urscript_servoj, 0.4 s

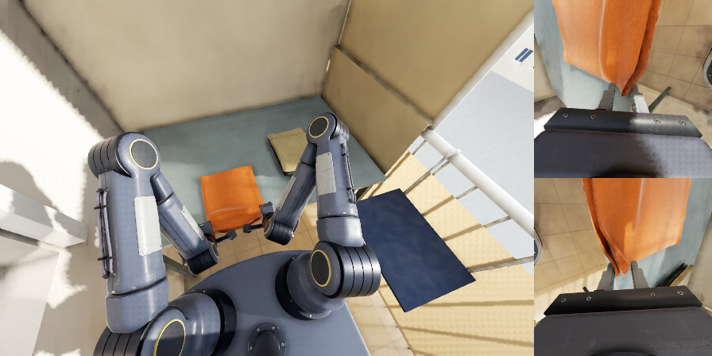R joints 13 71 24 143 28 -83 51, 357 -114 809, 64 0 -77, 77 1 64, 28. L joints -16 67 1 143 29 -70 79, 353 110 808, 64 0 -77, -77 0 -64, 28. Torso joints 539. Base. Camera 41 -23 1542, 54 -17 -83, -31 -95 0
servoj([0.2300, 1.2461, 0.4270, 2.4977, 0.4954, -1.4415, 0.8925]) # right
rq_move(189) # right
servoj([-0.2855, 1.1614, 0.0256, 2.5000, 0.5090, -1.2187, 1.3769]) # left
rq_move(191) # left
set_torso([0.539])
set_base([0.000, 0.000, 0.0000])

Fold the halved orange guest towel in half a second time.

servoj([0.2308, 1.2518, 0.4254, 2.5101, 0.4954, -1.4492, 0.9003]) # right
rq_move(147) # right
servoj([-0.2885, 1.1704, 0.0296, 2.5069, 0.5148, -1.2276, 1.3820]) # left
rq_move(153) # left
